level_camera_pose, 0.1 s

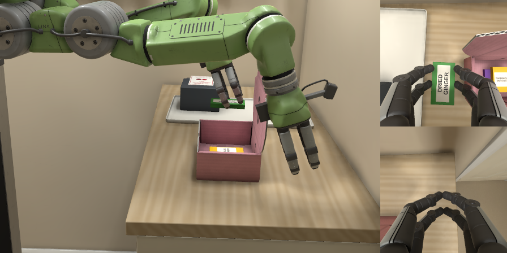R 217 374 862, 34 94 -1, -3 0 -100, 0, tips 18 -8 146, 18 5 146, -18 6 146, -18 -7 146. L 121 377 1292, 38 92 -2, -6 0 -100, 37, tips 18 27 147, 18 -26 147, -18 -31 147, -18 30 147. Base. Camera 481, 1 34 94, 100 -3 0
R554594465534594499497500400000t500500500i500500500m500500500r500500500 L530594573538592498494500400037t500500500i500500500m500500500r500500500 B500500500

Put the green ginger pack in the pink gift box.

Rt500503500i500497498m500496498r500504498 L527593560538593498496500400038m500516496r500485496
